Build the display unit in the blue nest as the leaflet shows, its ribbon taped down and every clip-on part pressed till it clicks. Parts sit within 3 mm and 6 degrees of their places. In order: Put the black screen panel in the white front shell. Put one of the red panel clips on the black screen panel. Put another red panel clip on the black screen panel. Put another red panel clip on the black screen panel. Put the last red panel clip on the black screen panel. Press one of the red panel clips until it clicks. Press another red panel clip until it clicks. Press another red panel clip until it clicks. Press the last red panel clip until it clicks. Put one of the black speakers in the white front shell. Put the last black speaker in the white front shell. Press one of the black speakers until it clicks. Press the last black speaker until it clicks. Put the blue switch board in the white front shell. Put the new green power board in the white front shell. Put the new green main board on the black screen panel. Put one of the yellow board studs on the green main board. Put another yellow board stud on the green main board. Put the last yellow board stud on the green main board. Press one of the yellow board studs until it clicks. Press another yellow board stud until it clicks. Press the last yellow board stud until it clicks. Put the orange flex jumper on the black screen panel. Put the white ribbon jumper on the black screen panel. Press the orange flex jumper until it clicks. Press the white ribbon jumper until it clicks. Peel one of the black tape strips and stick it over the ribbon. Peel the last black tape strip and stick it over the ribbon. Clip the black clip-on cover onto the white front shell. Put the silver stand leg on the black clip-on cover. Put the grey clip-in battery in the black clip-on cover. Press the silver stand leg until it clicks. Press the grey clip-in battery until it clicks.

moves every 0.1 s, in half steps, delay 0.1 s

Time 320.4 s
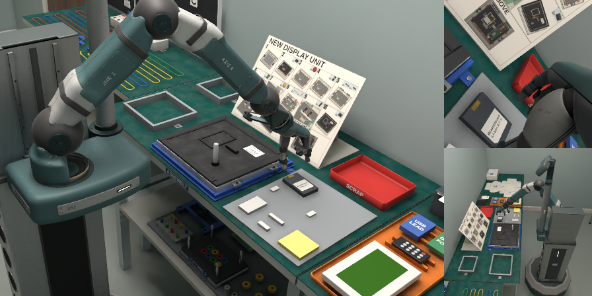C533 R561708558512597481582501557046t516505624i515589626m506544574e470597529

R501536498
hold
hold
hold
R513518501
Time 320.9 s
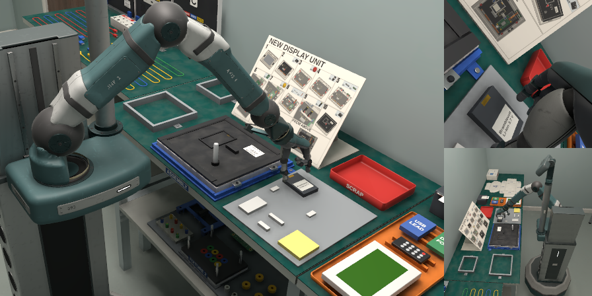C533 R561713558513597481582500557046t516505624i515589626m506544574e472599529

R523536501501500498500
R519540501
R506532500
R500516500500500500500
hold
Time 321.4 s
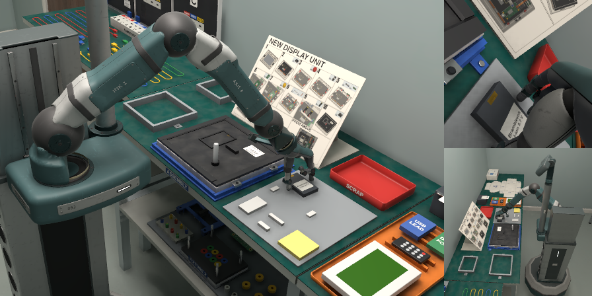C533 R564721558513597481582500557046t516505624i515589626m506544574e478605531

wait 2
R500500500t500505500i500496500
hold
Rt500505500i500496500
Rt500505500i500496500
Ri500496500
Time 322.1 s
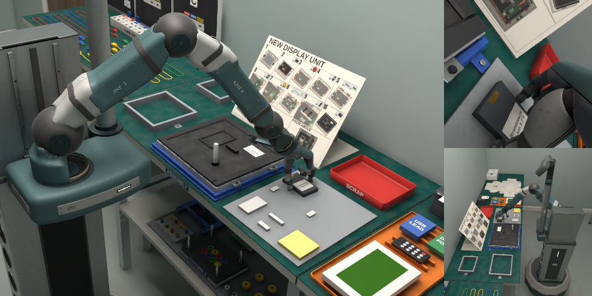C533 R564721558513597481582500557039t516510624i515585626m506544574e478606531

Rt500504500i500496500
Rt499504500i500495500
Rt500499500i500495500
Rt500502500i500497500m500500499
Rt501507499i501494499m500500497
R501500498506508502500t500509499
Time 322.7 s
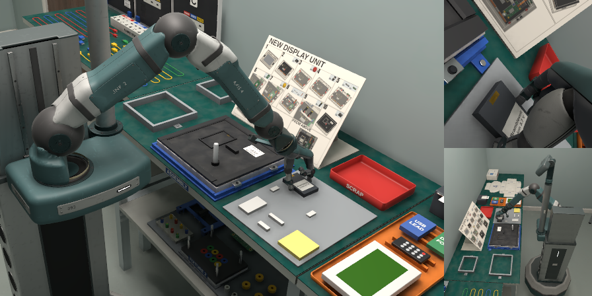C533 R564721558513597481582500557035t515512624i515580626m506544574e478605531

R502500496514520508500t500510499i500492499m500500497
R502498494520530510500m500500497
R502498494523536512500t501508500m500500497
R502498494526538511500m500500497
R502498494527538509500m500500497
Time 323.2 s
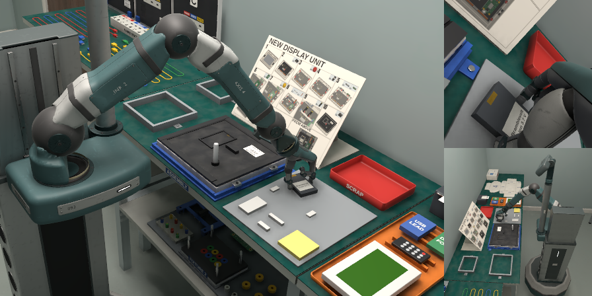C533 R564721558504600492592500539033t515514624i515580625m506544569e478606530

R502500494527538507500
R500500494528538505500m500500497
R499500493530538502500
R498500495530538500500m500500497
R498500495531536498500
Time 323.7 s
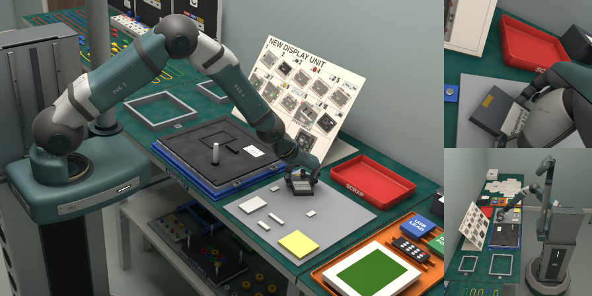C533 R565721558501598521600499499033t515514624i515580625m506544565e478605528

R497502492532536496500
R497502492533534494500m500501499
R496502494532532492500
R495504496535530489500
R493506495536528487500
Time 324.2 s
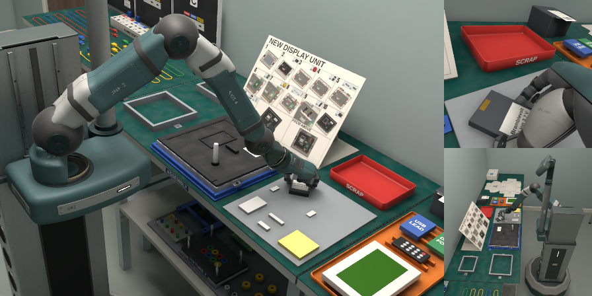C533 R565721557517587547594499467034t515514624i515580625m506545563e479605527

R493504495534524486500
R495504496532520485500
R497504497522514488500
R498502499511506494500
R500500500
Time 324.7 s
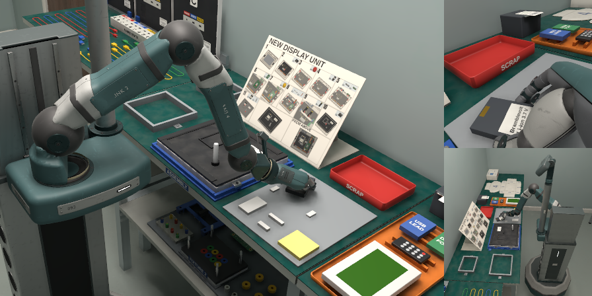C533 R564721557537568563586500450034t515514624i515580625m506545563e481609527

hold
hold
hold
R500498500t500506500i501494500
Rt500502500i500498500
R500498500t500499500i500501500
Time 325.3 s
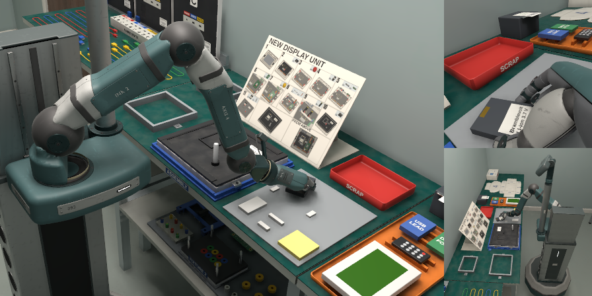C533 R564721557537568563586500449034t515513625i515580625m506545563e481609527

Rt500497500i500503500
R500496500t500495500i500505500
R500494500t500483500i500517500m500499505
R498480499t500477498i500522498m500498507
R497462503498498499500i501518498m500499509
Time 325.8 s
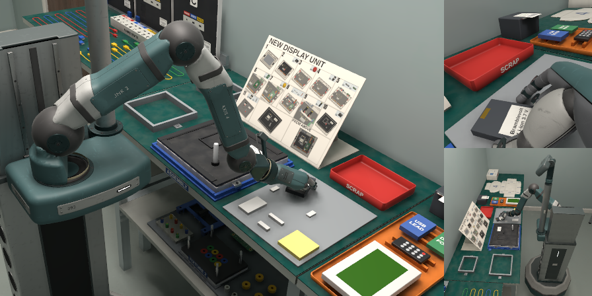C533 R564720557537568563586500449051t515502625i514592626m506544565e480607527

R488446514491490501500
R476440531480482500500m500501504
R467452547472472499500m500500502
R459474557466464499500m500500502
R457490560464462498500
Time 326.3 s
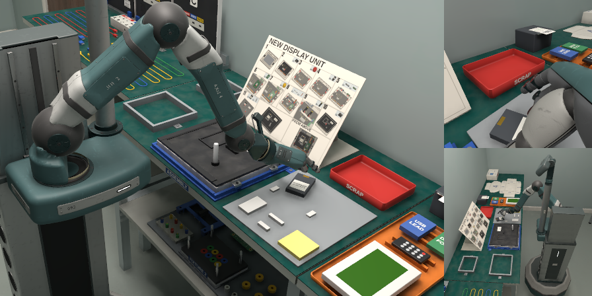C533 R558708564527578556593492465072t515488623i515606624m506543573e470596528

R457494562464460498500
R457496562467460497500
R457498562467460497500
R456498564467458495500
R454496563468458493500
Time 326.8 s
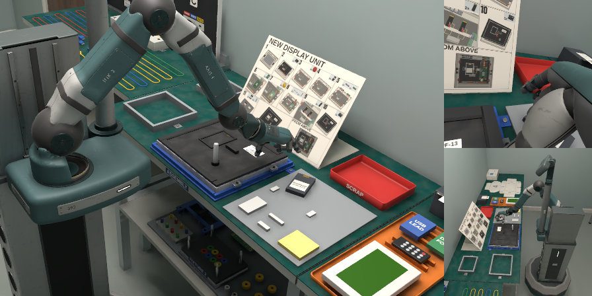C533 R546707579512593535599484507072t515488623i515606624m506543574e464593534

R455498561470458494500
R455498561470458494500
R455498561470456494500
R454498559471456492500
R454500559473456491500
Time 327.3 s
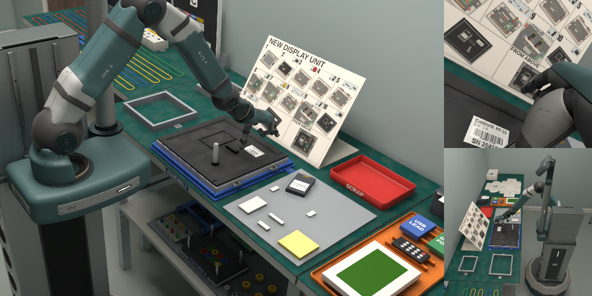C533 R534707594509599511586487550072t515488623i515606624m506543574e458592541

R454500559473456491500
R454500559475456492500
R455502555475458492500
R461508547480464492500
R469510537485472494500
